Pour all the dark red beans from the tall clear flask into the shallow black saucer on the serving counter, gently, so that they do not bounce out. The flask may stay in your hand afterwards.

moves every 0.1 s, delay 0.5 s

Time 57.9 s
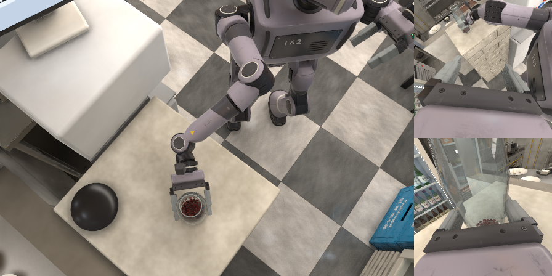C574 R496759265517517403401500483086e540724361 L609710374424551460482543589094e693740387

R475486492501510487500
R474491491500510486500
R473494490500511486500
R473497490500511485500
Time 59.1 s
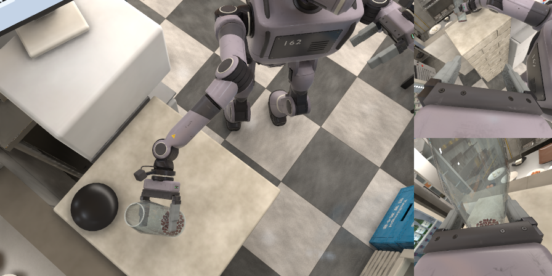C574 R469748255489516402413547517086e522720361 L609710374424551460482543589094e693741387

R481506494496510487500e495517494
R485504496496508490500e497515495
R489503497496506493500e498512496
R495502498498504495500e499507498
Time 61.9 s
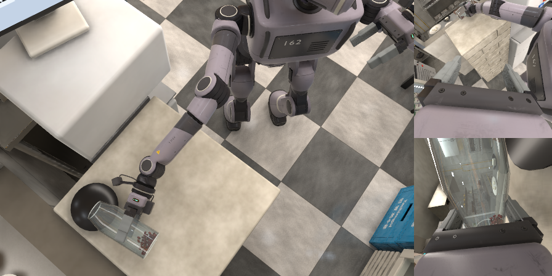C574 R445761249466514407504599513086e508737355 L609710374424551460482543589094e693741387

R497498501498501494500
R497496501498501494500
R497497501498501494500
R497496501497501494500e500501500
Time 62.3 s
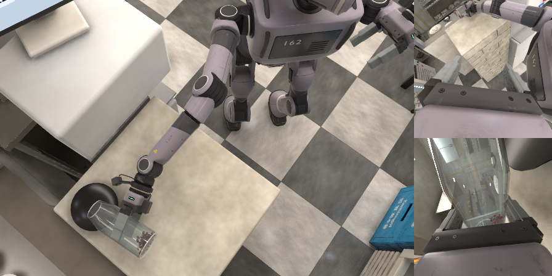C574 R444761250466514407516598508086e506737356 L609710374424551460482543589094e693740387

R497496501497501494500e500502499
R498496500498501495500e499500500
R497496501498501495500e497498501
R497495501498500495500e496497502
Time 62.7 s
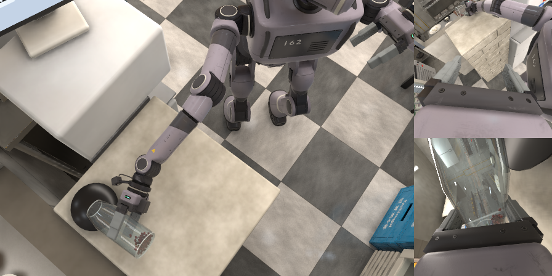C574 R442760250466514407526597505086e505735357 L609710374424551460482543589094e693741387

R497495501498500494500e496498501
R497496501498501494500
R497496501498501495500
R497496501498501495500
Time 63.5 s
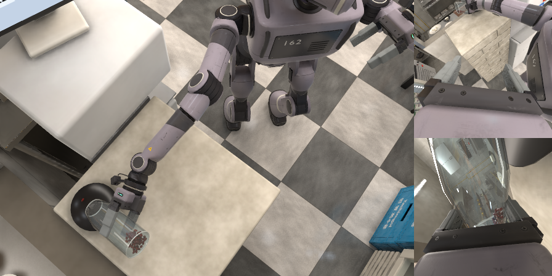C574 R440757251466514407542591498086e503735357 L609710374424551460482543589094e693740387

R497495502498501495500e499498501
R497495501498501495500e498499501
R496496502498501495500
R495496502499501496500
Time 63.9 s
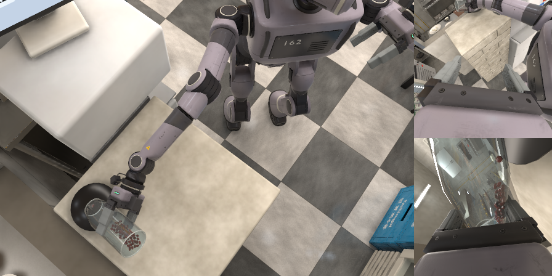C574 R438755251466514407549587495086e502734358 L609710374424551460482543589094e693741387

R495496502498501495500
R496496502498500495500
R496496502498500495500e498501500
R496496502498501495500e500502499
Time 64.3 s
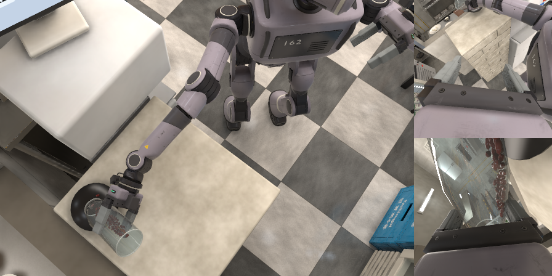C574 R437753252466514407555583492086e501734358 L609710374424551460482543589094e693740387

R496497502498501495500
R495496502498501495500
R495496502498501495500
R495496502498501495500
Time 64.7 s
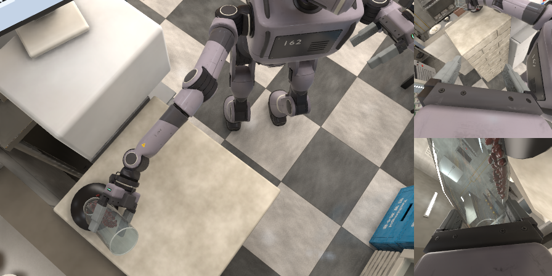C574 R435752253466514407561578489086e499733359 L609710374424551460482543589094e693740387

R495496502498501495500e498501500
R495497503498501495500e499501500
R496497503498500494500e497500501
R495497503498500494500
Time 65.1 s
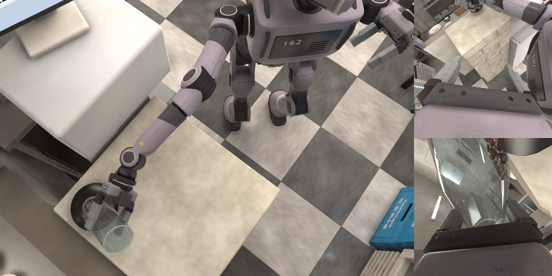C574 R433750254466514407567573486086e498733360 L609710374424551460482543589094e693741387

R494496503498501494500
R493496503497501493500
R494496503497501493500
R494497503498501493500
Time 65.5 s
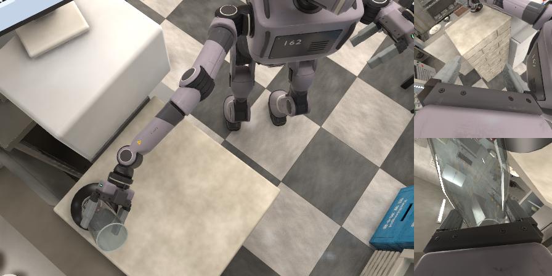C574 R431749255466514407573566483086e496733360 L609710374424551460482543589094e693741387

R494497504498501493500e498501500
R495498504498501494500
R497499502498501495500
R497498501498501496500
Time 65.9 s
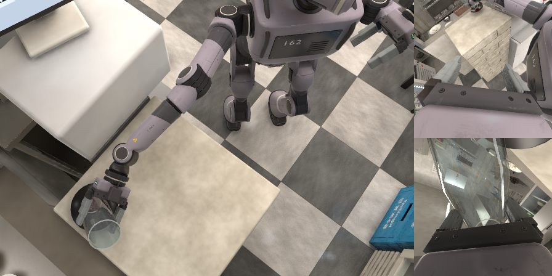C574 R428747256466513407579558479086e494732361 L609710374424551460482543589094e693741387

hold
hold
hold
hold
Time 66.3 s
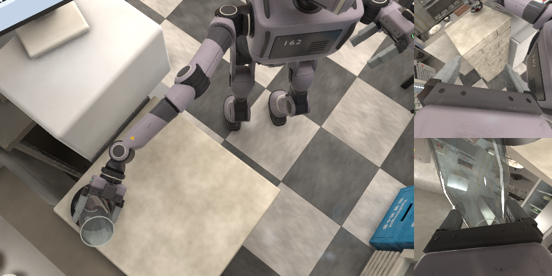C574 R426747257466514407584550477086e493732361 L609710374424551460482543589094e693740387

hold
hold
hold
R501499500501499503500
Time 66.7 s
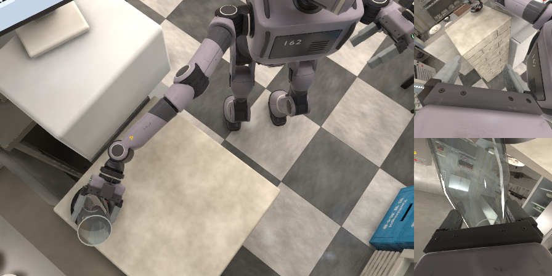C574 R425746257465514407584548476086e493733362 L609710374424551460482543589094e693740387

R502498500503499506500
R503498499505498512500
R505496498507497519500
R507496497509497526500
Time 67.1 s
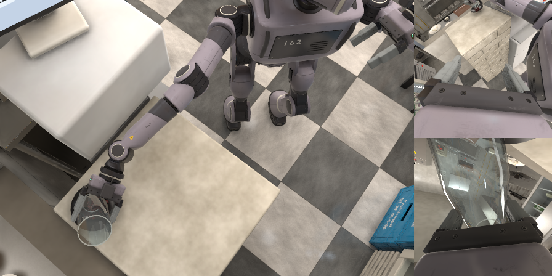C574 R425746257466514407584548476086e493733362 L609710374424551460482543589094e693740387

R508494496511496531500
R509494494513495533500
R509496494513495533500
R510496493512495533500
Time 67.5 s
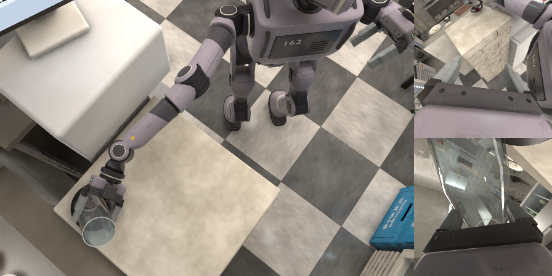C574 R427745257466514407574565483086e494733361 L609710374424551460482543589094e693740387

R510496493512495533500
R509496493512495534500
R509497492513495534500
R510497492513495533500
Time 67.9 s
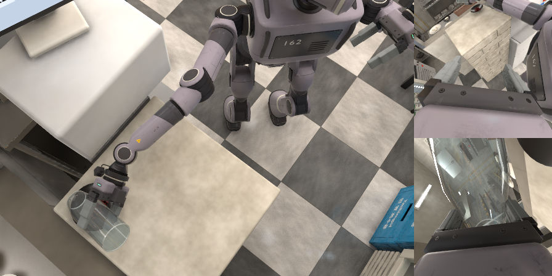C574 R430743254466515407535594502086e498735359 L609710374424551460482543589094e693740387

R510498493512494533500
R510498493512494533500
R510500492513495533500
R510500493513495534500
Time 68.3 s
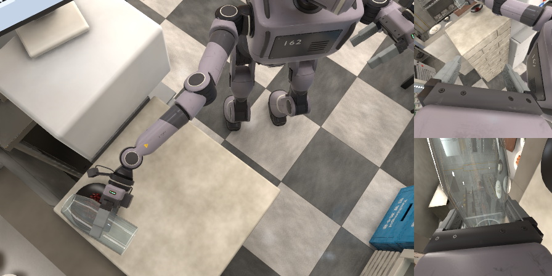C574 R435742251466516407484596522086e500738358 L609710374424551460482543589094e693740387

R510500494512494533500
R510500494512494533500
R509501495512494532500
R508501496510495526500
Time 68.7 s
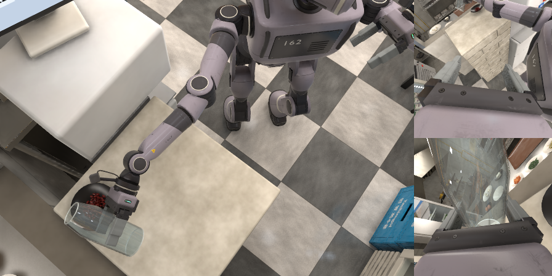C574 R439742248466517408438570536086e500741357 L609710374424551460482543589094e693740387

R506501497507497519500
R504500498505498512500
R502500499503499507500
hold
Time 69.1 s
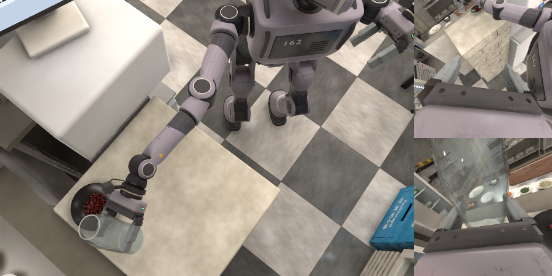C574 R443742245466517407410523537086e500743356 L609710374424551460482543589094e693740387

hold
hold
hold
hold
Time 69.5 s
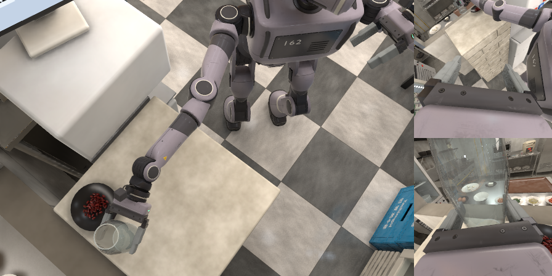C574 R445743244466518408406501535086e501743356 L609710374424551460482543589094e693740387

hold
hold
hold
hold
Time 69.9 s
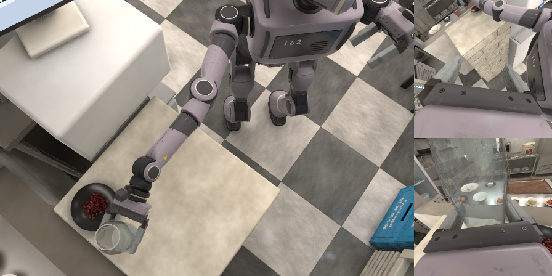C574 R445743244466518408406500535086e501743356 L609710374424551460482543589094e693740387

hold
hold
hold
hold
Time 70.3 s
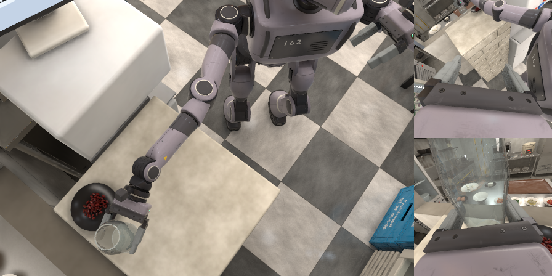C574 R445743244466518408406500535086e501743356 L609710374424551460482543589094e693740387

hold
hold
hold
hold
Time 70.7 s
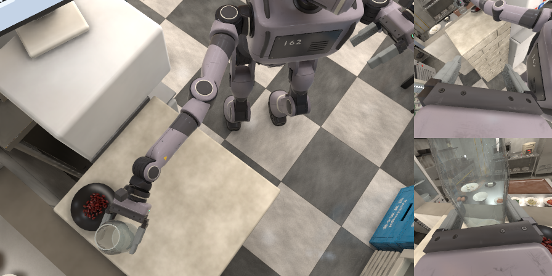C574 R445743244466518408406500535086e501743356 L609710374424551460482543589094e693740387

hold
hold
hold
hold
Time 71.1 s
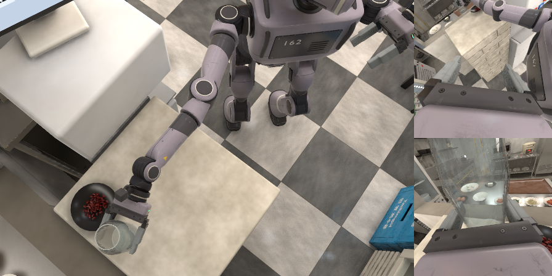C574 R445743244466518408406500535086e501743356 L609710374424551460482543589094e693740387

done
